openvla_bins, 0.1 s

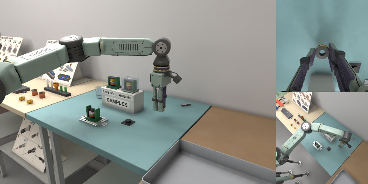R 97 57 884, 1 94 33, -58 28 -77, 33. Base. Camera 397, 0 -95 -32

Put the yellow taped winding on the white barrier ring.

111 123 125 128 128 128 0 128 128 128
